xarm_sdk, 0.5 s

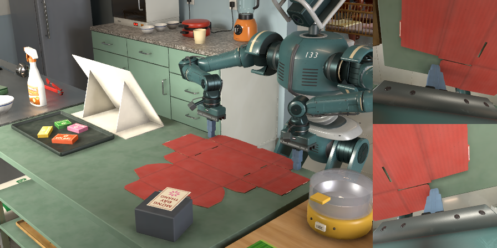R 365 -210 12, 0 -3 -100, -1 -100 3, 0. L 365 196 12, 0 1 -100, 0 -100 -1, 0. Base. Camera 1680 1146 777, -62 -70 -36, -74 67 -3
right.set_servo_cartesian([364.9, -210.4, 12.3, 178.5, 0.1, -0.6])
right.set_gripper_position(0)
left.set_servo_cartesian([365.2, 196.0, 12.1, -179.5, 0.0, 0.1])
left.set_gripper_position(0)
base.move(0.0, 0.0, 0.0)

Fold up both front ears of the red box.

right.set_servo_cartesian([365.6, -201.8, 36.7, 179.8, 0.2, -0.2])
left.set_servo_cartesian([365.1, 194.8, 10.0, -180.0, 0.1, 0.1])
